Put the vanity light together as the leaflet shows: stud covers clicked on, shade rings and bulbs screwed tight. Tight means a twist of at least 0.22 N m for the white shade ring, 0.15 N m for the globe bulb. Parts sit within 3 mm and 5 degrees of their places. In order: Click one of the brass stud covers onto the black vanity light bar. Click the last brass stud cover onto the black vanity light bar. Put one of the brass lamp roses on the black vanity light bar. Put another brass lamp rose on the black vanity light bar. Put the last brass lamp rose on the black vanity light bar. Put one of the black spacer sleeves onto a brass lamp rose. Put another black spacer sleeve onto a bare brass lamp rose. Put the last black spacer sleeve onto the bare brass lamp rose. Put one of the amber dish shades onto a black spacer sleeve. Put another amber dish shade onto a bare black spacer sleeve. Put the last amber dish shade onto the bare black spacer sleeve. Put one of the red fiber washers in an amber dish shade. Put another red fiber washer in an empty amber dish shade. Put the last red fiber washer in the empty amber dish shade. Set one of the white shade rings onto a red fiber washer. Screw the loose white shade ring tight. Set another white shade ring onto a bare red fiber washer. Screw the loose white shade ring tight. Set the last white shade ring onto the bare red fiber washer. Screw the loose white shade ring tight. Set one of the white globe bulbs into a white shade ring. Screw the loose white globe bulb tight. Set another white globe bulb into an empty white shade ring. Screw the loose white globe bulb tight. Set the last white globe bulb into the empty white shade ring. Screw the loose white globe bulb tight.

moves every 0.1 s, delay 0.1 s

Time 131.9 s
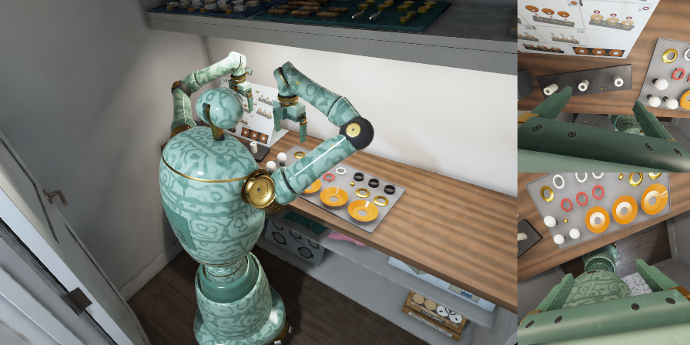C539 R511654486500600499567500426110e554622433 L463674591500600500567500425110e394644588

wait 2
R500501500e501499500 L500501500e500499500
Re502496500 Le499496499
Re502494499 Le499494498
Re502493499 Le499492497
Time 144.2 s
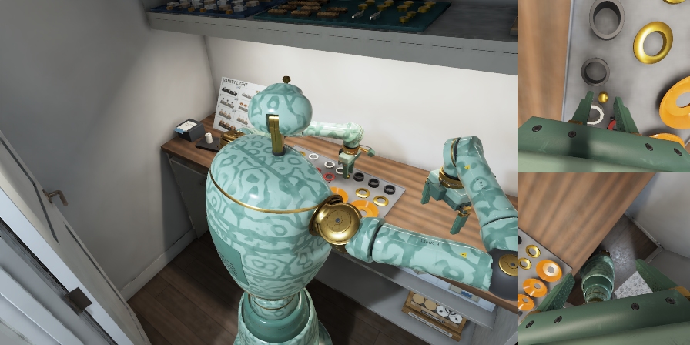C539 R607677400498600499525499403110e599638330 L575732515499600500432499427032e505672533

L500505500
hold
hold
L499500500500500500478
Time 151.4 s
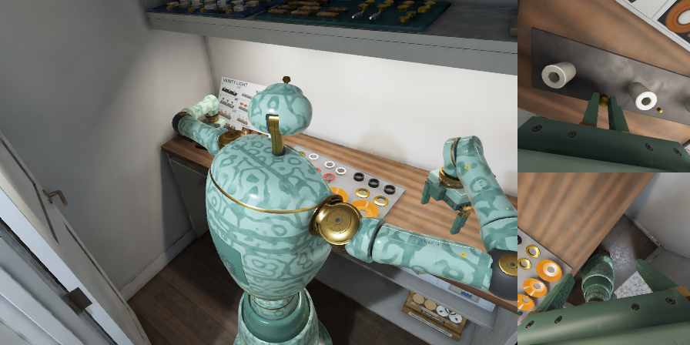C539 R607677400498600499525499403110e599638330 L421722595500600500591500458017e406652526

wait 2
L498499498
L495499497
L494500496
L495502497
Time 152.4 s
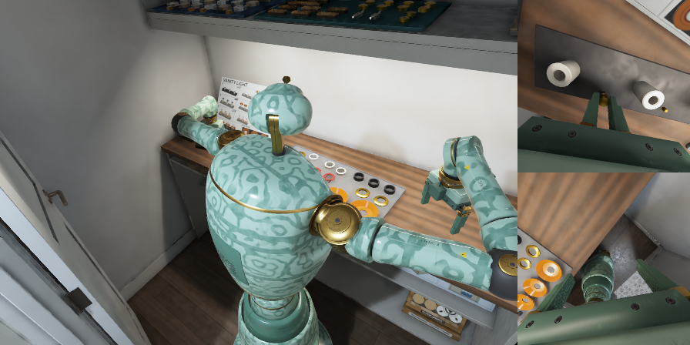C539 R607677400498600498525499403110e599638330 L419723595500600500591500458017e406652525

hold
hold
hold
L500504499
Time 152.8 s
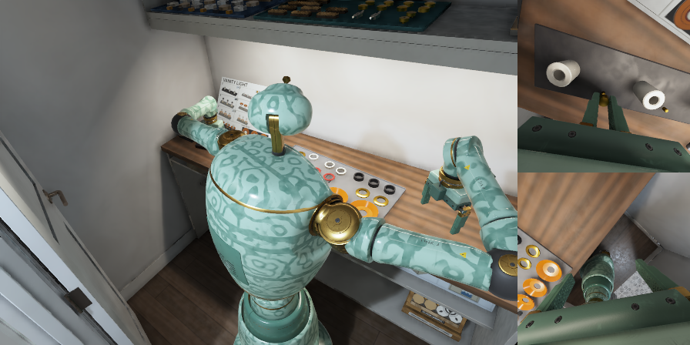C539 R607677400498600499525499403110e599638330 L419723595499600500591500458017e406652525

L499509499
L499512499500499500500
L500511499
L500509500
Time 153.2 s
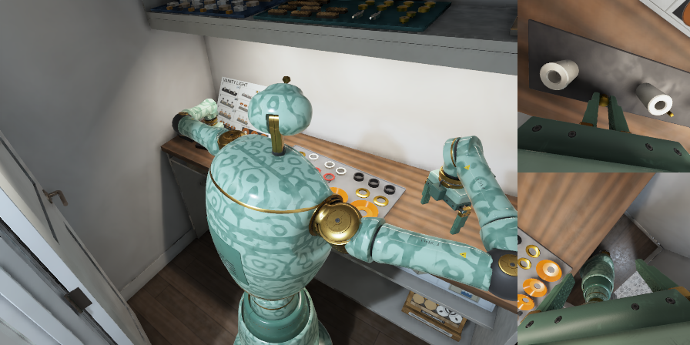C539 R607677400498600499525499403110e599638330 L419727595499600500591500458017e406653526

L500508500
L500506500
L500507500
L500509500
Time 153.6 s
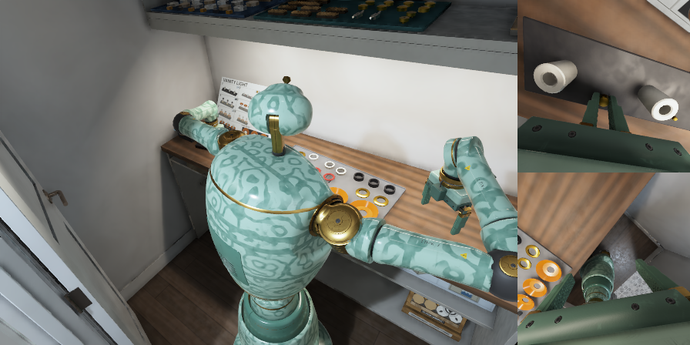C539 R607677399498600499525499403110e599638330 L419729595499600500591501459017e407653526

L500510500
hold
hold
L499503499
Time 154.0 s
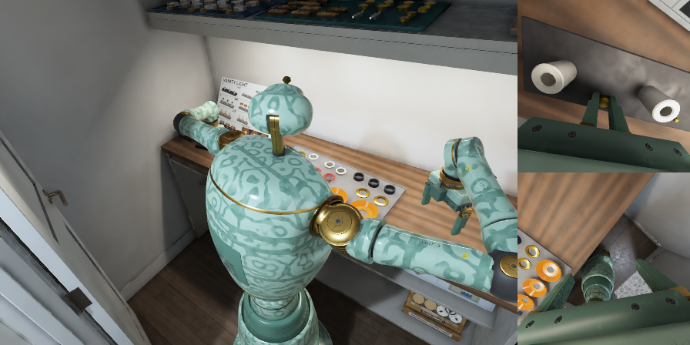C539 R607677399498600499525499403110e599638330 L419729595499600500591501459017e407653527

L499499499
L499498499
hold
hold
L500499499500500500500
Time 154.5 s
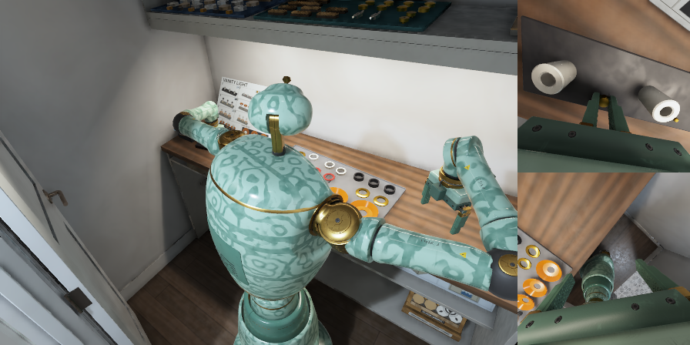C539 R607677400498600499525499403110e599638330 L419729595499600500591501459017e407653526

hold
hold
hold
L500499499
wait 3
L500499499500500500513
hold
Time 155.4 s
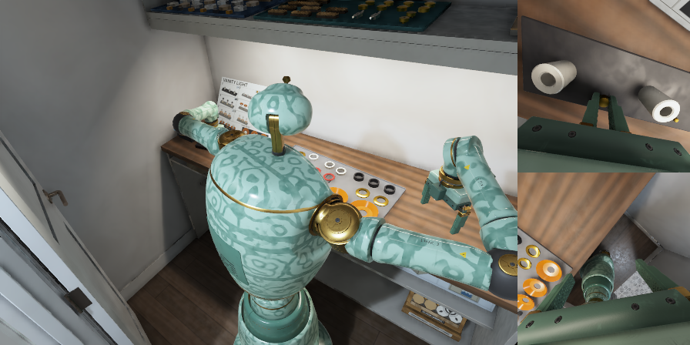C539 R607677400498600498525499403110e599638330 L419729595499600500591501459017e407653526

hold
L500496500500500499500
L500489500
L503479501
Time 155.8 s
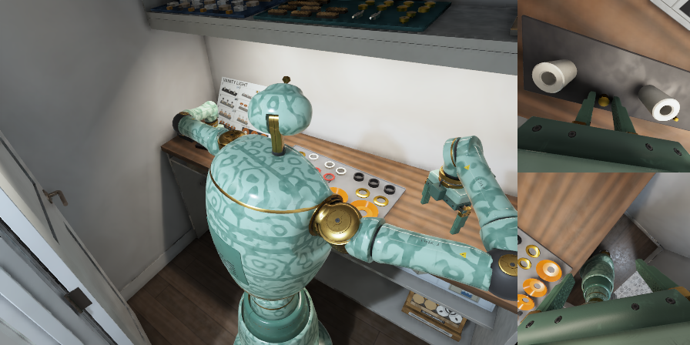C539 R607677400498600498525499403110e599638330 L419729594499600500591501459030e406653526

L507471501500499500504
L518471504499498500500
L531476507499497500500
L542483510499496500500
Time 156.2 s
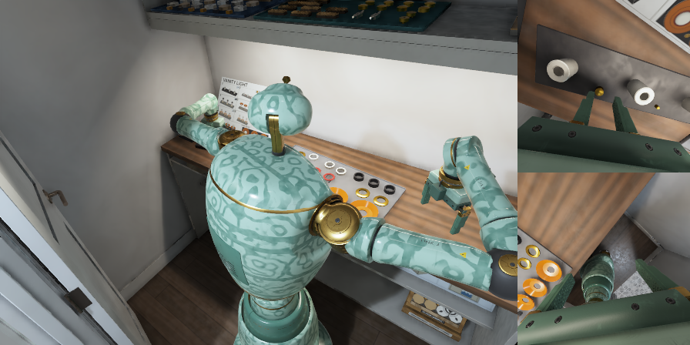C539 R607677400498600499525499403110e599638330 L422718594500600500592500460034e405651524

L547489511500496500500
L550494511500495500500
L552497511499494500500
L554499510499494500500
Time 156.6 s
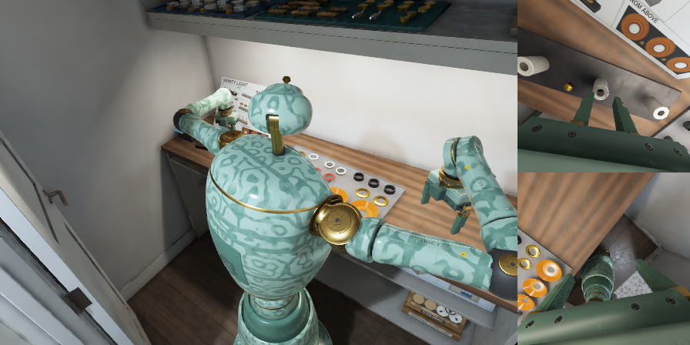C539 R607677400498600498525499403110e599638330 L442713592499600500594501466034e408650528

L555499507500494499500
L555499501500494499500
L555499496500494500500
L554499490500494500500
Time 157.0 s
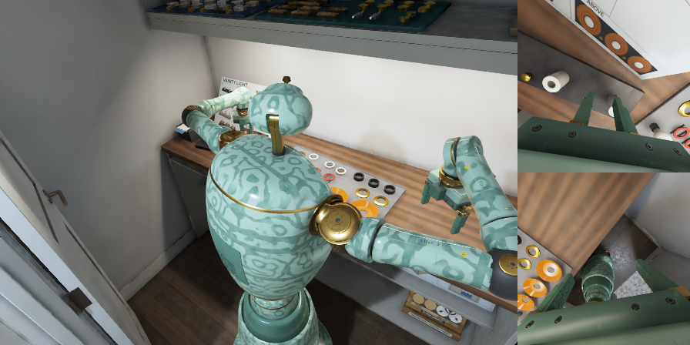C539 R607677400498600498525499403110e599638331 L466713587500600500597500475034e416650534

L554499485499494500500
L552499481499494500500
L550499477500494500500
L548499474500494500500
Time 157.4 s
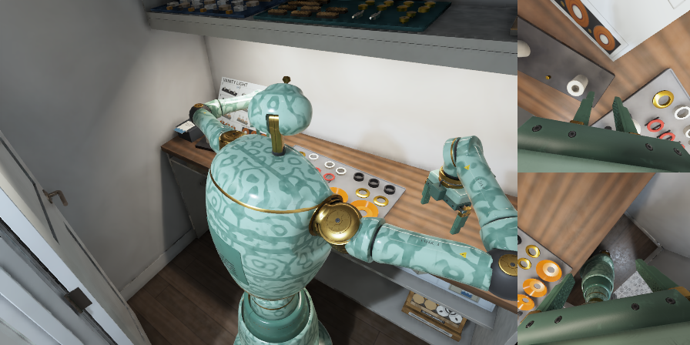C539 R607677400498600498525499403110e599638330 L486713574499600500599501484034e423651538

L546500471500495499500e512500514
L545500468499495499500e515498515
L545499467499495500500
L541502469500495500500
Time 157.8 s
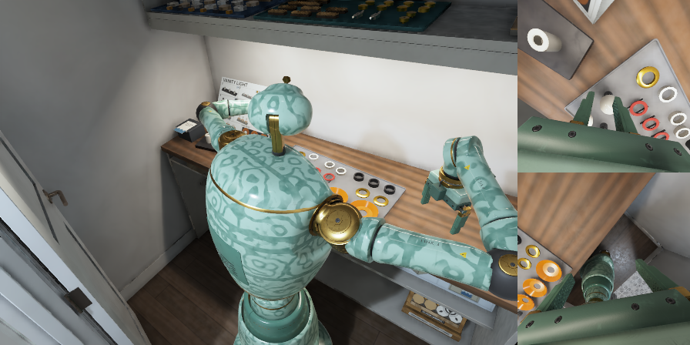C539 R607677400498600498525499403110e599638330 L501713555500600500600500492034e430651542

L536506474500496500500
L525514482499497500500
L512522491
L503524497500499499500
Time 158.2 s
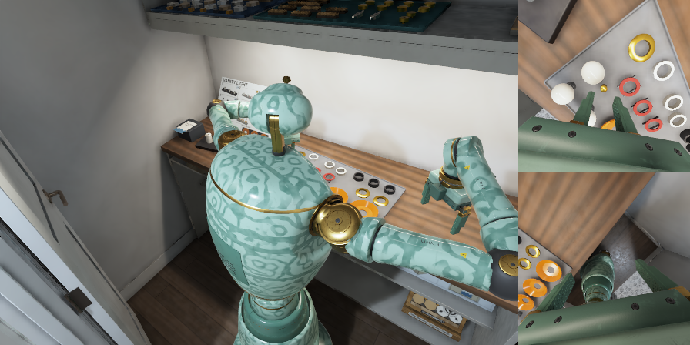C539 R607677400498600498525499403110e599638330 L512716540499600500600501498034e440653546

L500520499
L500513499
L500506500
L500502500
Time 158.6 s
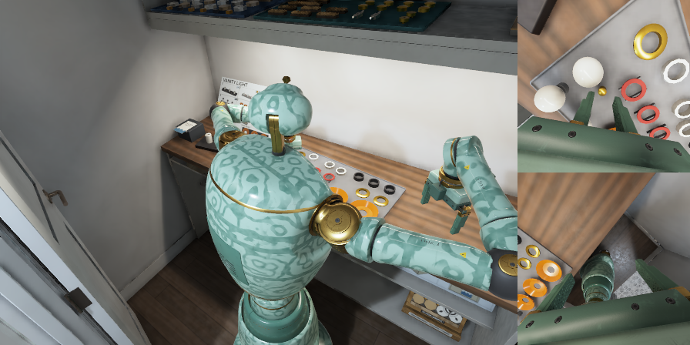C539 R607677400498600499525499403110e599638330 L513725539500600500600500499034e442655546

hold
hold
L499500500
hold
hold
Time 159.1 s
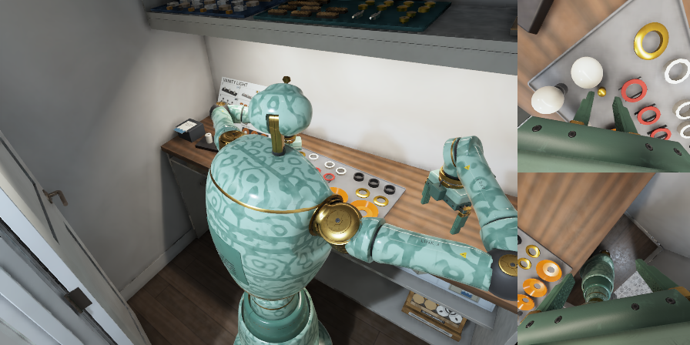C539 R607677400498600499525499403110e599638330 L513725539500600500600500499034e441656546

L500500499500500500497
L500503499500500500497
L499508499
L498514498
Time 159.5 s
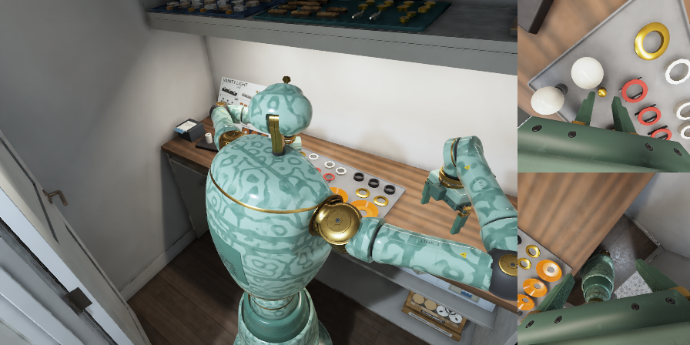C539 R607677400498600499525499403110e599638330 L512726539500600500600500499031e442656546

L497518498
L498515499
L499510500
L500505500
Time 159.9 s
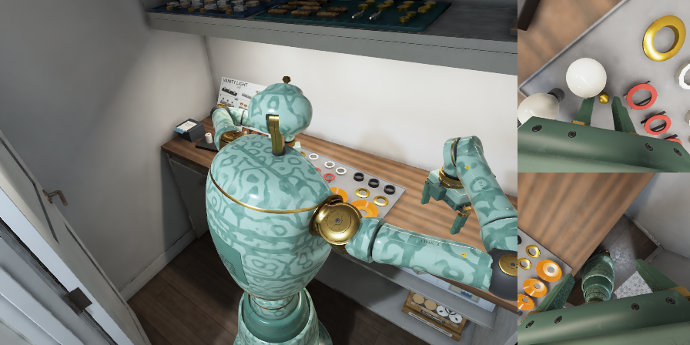C539 R607677400498600499525499403110e599638330 L511732538500600499600500499031e442658546

hold
hold
L500500500500500500479
hold
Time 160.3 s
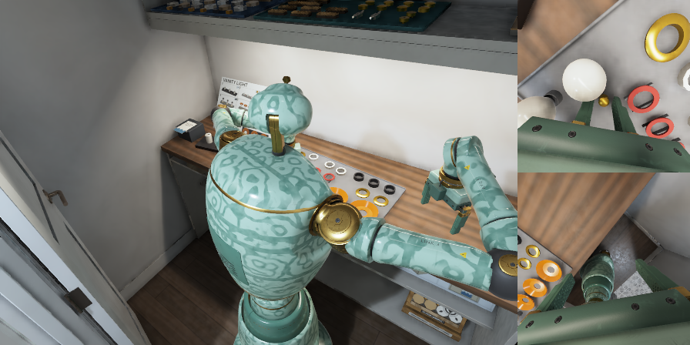C539 R607677400498600499525499403110e599638330 L512734538500600500600500499031e442658546

hold
hold
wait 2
L500493499
L500486499
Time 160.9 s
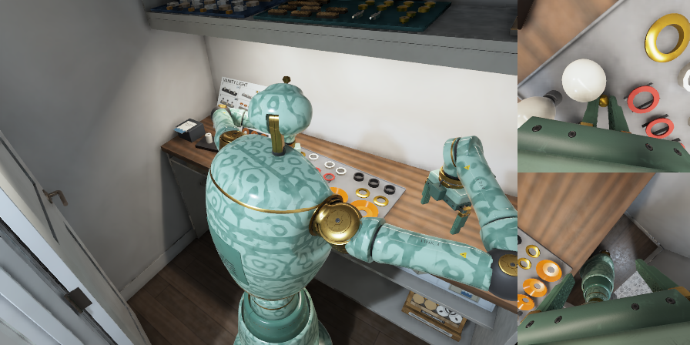C539 R607677400498600499525499403110e599638330 L512734538500600500600500499017e442658546

L500476499
L500467500
L499463500500501500500
L497464500500502500500
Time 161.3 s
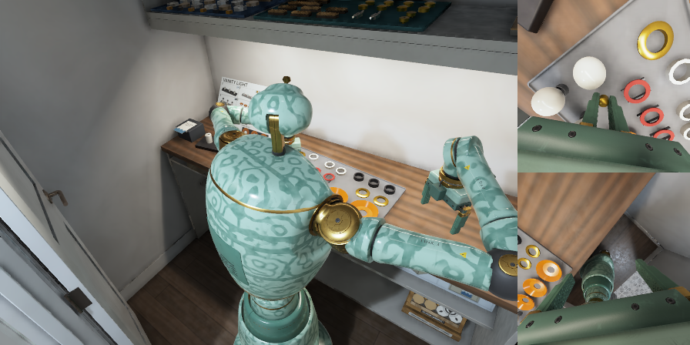C539 R607677400498600498525499403110e599638330 L512724538500600500600500499017e440655546

L487471502500503500500
L475480505499505500500
L463488508499507500500
L454493511500508500500
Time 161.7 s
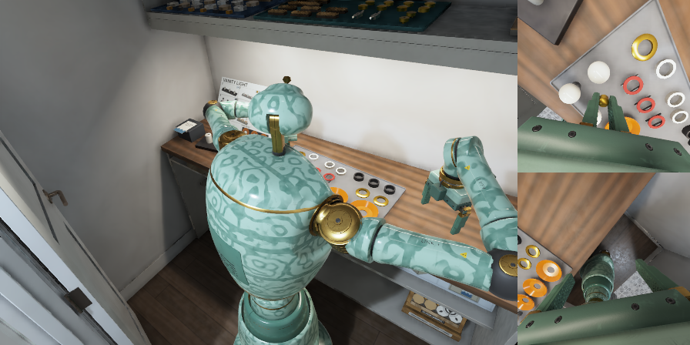C539 R607677400498600499525499403110e599638330 L507712541500600500600500494017e434652544

L449497511500509500500
L447499512500510500500
L446500512500511500500
L446501512500511500500e480501471
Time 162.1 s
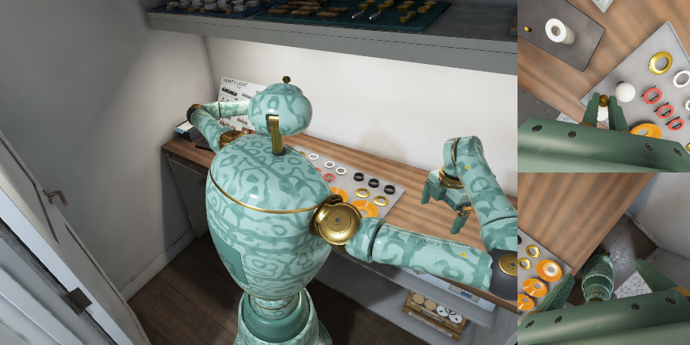C539 R607677400498600499525499403110e599638330 L491710551501600499599499483017e418650535

L446502512501511500500e484503473
L447503512501511500500e488503477
L447506512500510500500e491502482
L449510512500510500500e493503485
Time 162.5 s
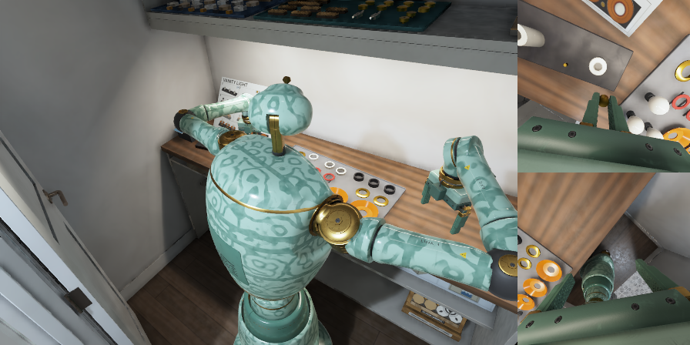C539 R607676400498600499525499403110e599638330 L468711566501600499594499465017e407651526

L455515510501509501500
L464520508501507501500
L479519505501504501500
L492516502501502501500
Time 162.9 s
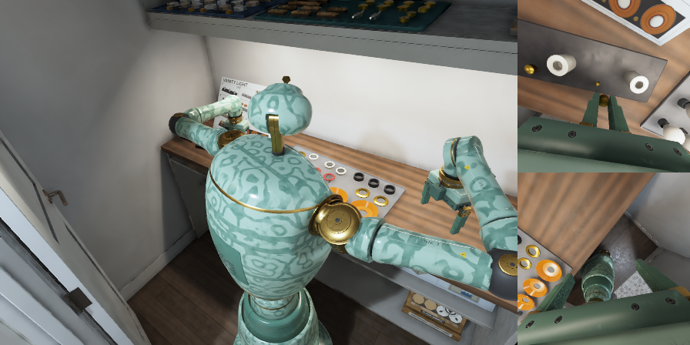C539 R607677400498600499525499403110e598638330 L451717577500600499588499453017e404652523

L499510500
L501504500500501500500
L501501500
hold
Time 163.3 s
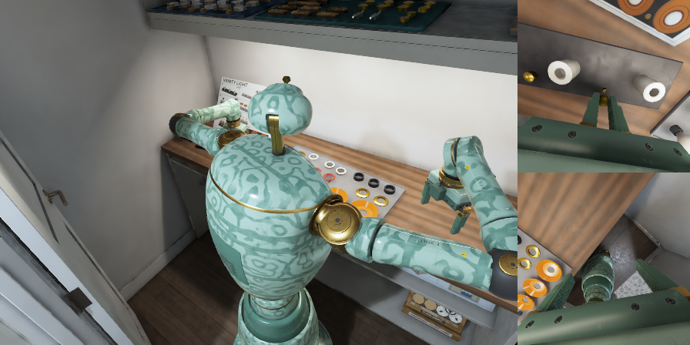C539 R607677400498600499525499403110e599638330 L449722578500600500587500451017e404652523

hold
hold
hold
L500505502
L500510503
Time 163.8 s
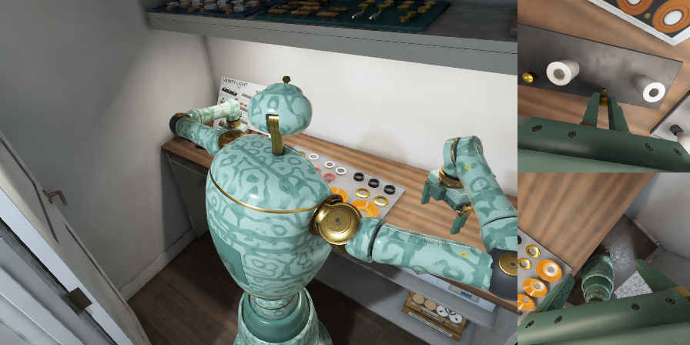C539 R607677400498600499525499403110e599638330 L450722578500600500587500451017e404652523

L500512503
L500512502
L500511501
L500509500
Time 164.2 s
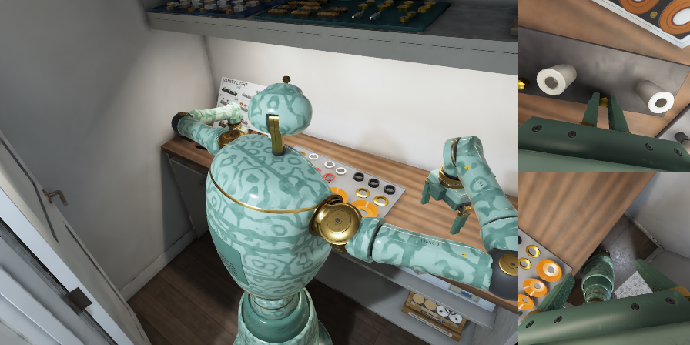C539 R607677400498600499525499403110e599638330 L450728579499600499587500451017e406652525

L500507500
L500506500
L500508500
L500509500
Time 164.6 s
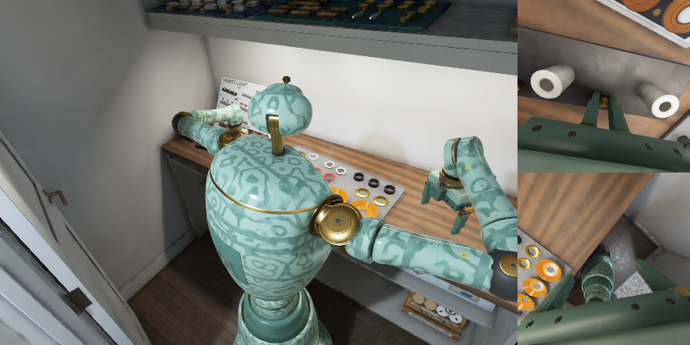C539 R607677399498600499525499403110e599638330 L450729579499600500587500451017e406652526

L500509500
L500508500
L500502500
L499498500
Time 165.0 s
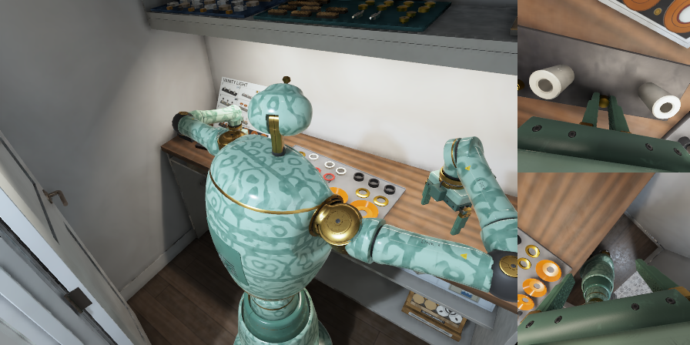C539 R607677399498600499525499403110e599638330 L450730579499600500587501451017e406652526

L500497500
hold
L500497500
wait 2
L500499500500500500500
hold
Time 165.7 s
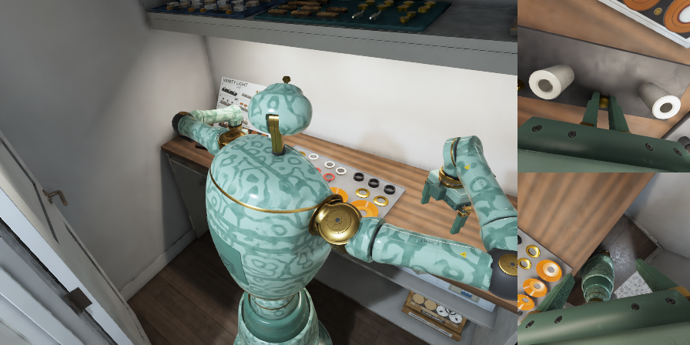C539 R607676400498600499525499403110e599638330 L450730579499600500587501451017e406652526

hold
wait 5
L500500500500500500513
hold
hold
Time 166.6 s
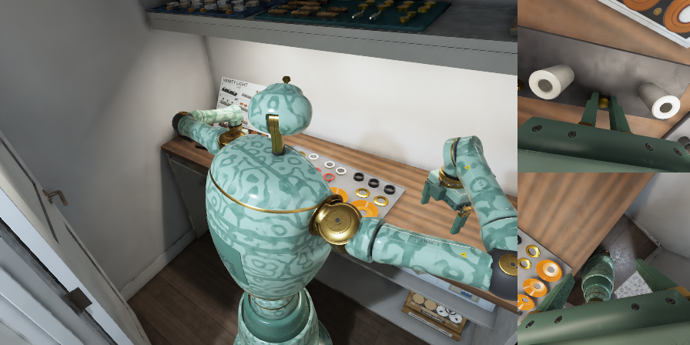C539 R607677400498600499525499403110e598638330 L450730579499600500587501451030e406652526

hold
L500498499
L499492499
L499484500500500499500
L500474500
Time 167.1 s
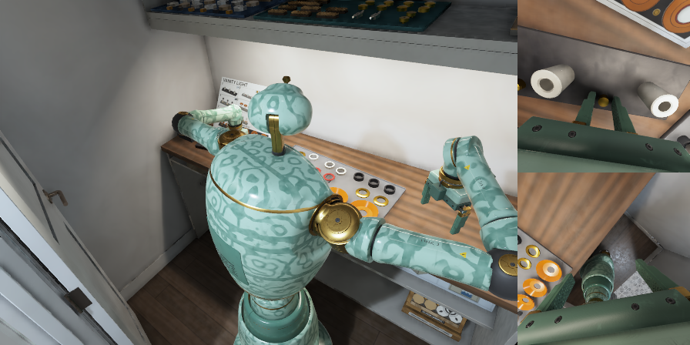C539 R607677400498600498525499403110e599638330 L450728579499600500587501451030e406652525

L502468499
L506469498500502500500
L514474497500504500540
L528481495500506500500
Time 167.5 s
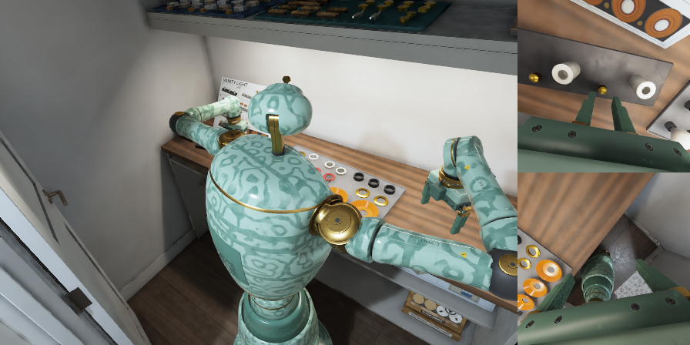C539 R607677400498600498525499403110e599638330 L451716578500600500587500450030e404651523

L541488492499507500500e504502510
R500500500 L548494490499509501500
L552498490500510500500
L553500489500510500500
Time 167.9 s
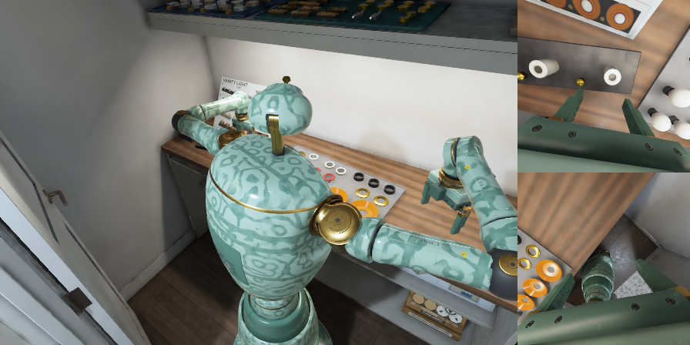C539 R607677400498600498525499403110e599638330 L465710570500600500581500442070e407651527

L553499489499510500500
L553499489499511500500
L553499489500512499500
L552499489500512499500
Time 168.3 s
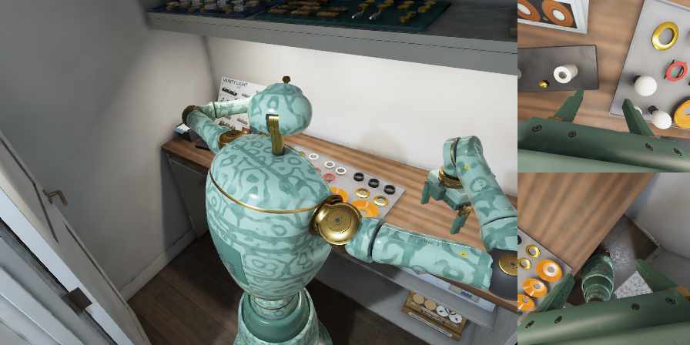C539 R607677400498600498525499403110e599638331 L485710558499600500571501430070e417650535

L552499488500512500500
L553500488500512500500e532500532
L553500488500512500500e535498531
L552499487500512499500
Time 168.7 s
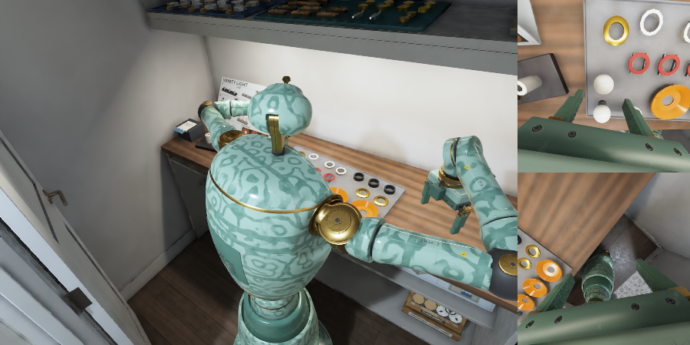C539 R607677400498600498525499403110e599638331 L505711546499600500558500418070e433651543

L552499487500512499500
L552499487500512500500
L553499486500513500500
L553499485500513499500
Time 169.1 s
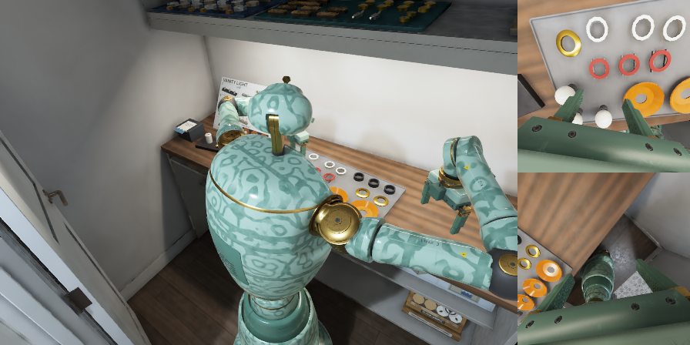C539 R607677400498600498525499403110e599638331 L525711533499600500542500409070e454651549

L552499485500512499500
L551499485500512499500
L551499485500512499500
L552499484501512499500
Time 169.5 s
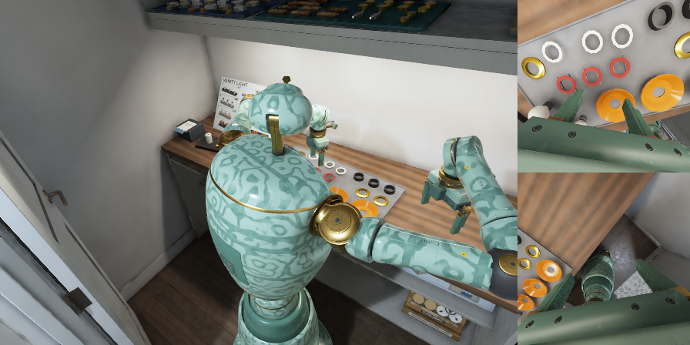C539 R607677400498600498525499403110e599638331 L544710519499600500524500403070e477651547

L552499484501512499500
L551499483500512499500
L551500482500512499500
L551501482500511499500
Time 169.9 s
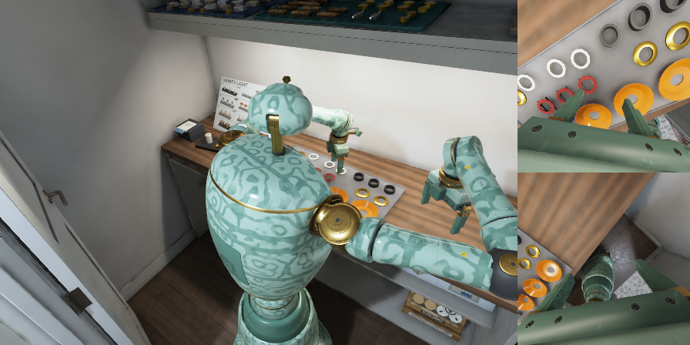C539 R607677400498600498525499403110e599638331 L563710504499600500507500400070e499651540

L552502482501511499500
L551504483501511499500
L551507483500511499500
L550511483500510499500
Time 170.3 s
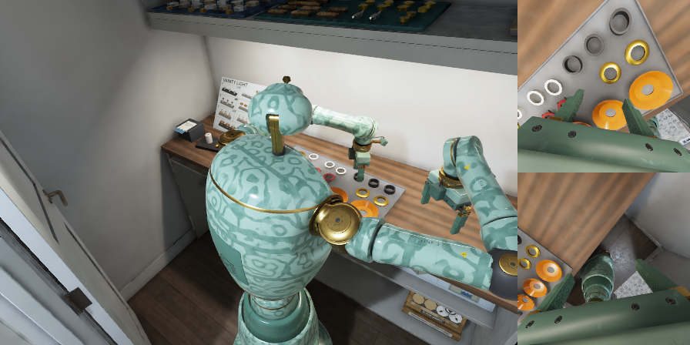C539 R607677400498600498525499403110e599638331 L581712489499600500490500401070e518653525

L547516484500509499500
L538523487501508498500
L527527491501507498500
L514523496
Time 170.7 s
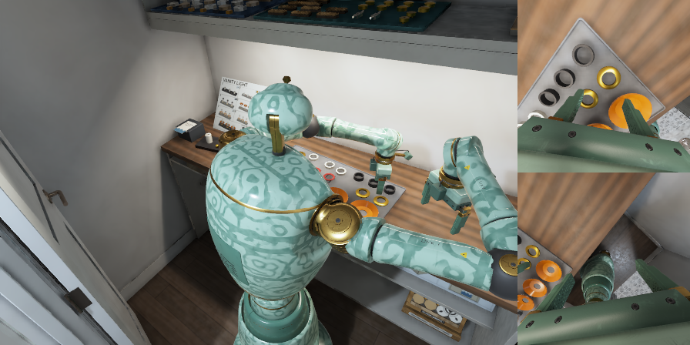C539 R607677400498600498525499403110e599638331 L596719476499600500476499403070e531659507

L505516500500502499500
L500509502
L499505502
hold
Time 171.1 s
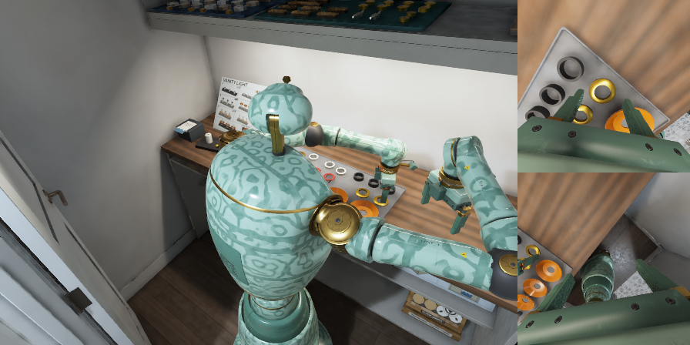C539 R607677400498600498525499403110e599638331 L600726473499600499472499404070e533664501

hold
hold
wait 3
L500500500500500500497
L499503500500500500497
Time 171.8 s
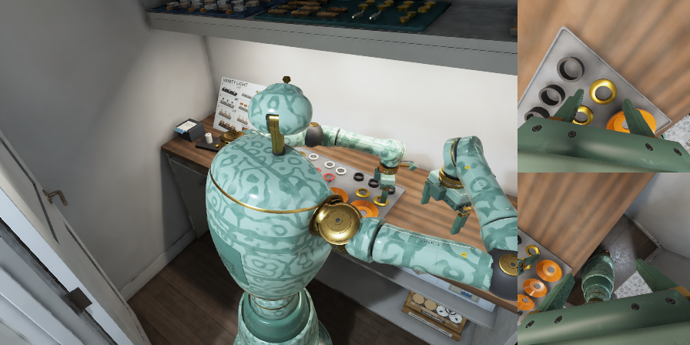C539 R607677400498600499525499403110e599638330 L600727474500600499472499404070e533664501

L499507499
L498512500
L498515500
L499513500
